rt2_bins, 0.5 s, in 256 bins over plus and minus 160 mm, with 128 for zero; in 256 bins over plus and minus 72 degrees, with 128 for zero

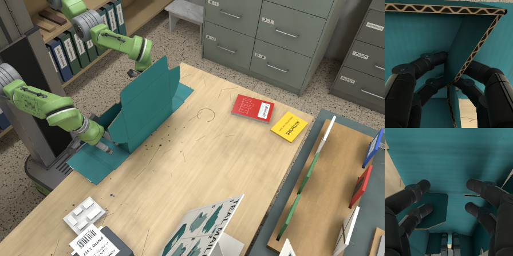R 518 -135 38, 10 37 -92, -99 6 -9, 46, tips 19 -31 147, 18 31 147, -18 31 146, -18 -32 147. L 535 112 19, 10 0 -99, 6 100 1, 0, tips 18 5 146, 18 -8 146, -18 -5 145, -18 9 147. Base. Camera 1109 -557 934, -32 55 -77, 85 52 1

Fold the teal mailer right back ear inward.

0 149 172 125 127 116 127 162 128 128 128 128 128 128 128 128 128 128 129 127 128 128 128 128 128 128 255 128 128 128 128 128 128 128 128 128 128 128 128 128 128 128
